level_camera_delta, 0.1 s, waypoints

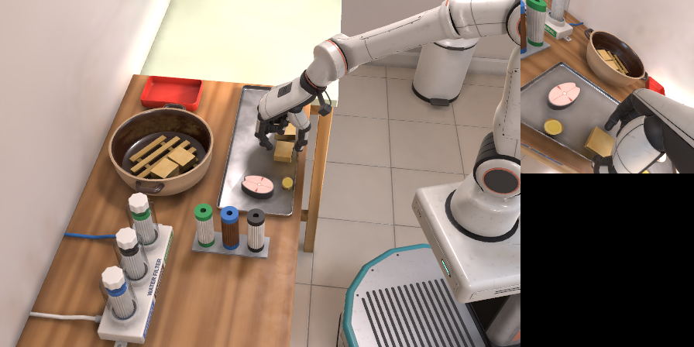R 67 1010 1006, 12 99 -1, -98 12 16, 33, tips 21 29 176, 22 105 178, 9 61 106, -14 57 94, -30 56 85. Base. Camera 1048, 1 74 67, 100 -1 0

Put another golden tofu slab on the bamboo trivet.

R499508500499500500500t500500500m500500500r500500500l499500500 B500500500
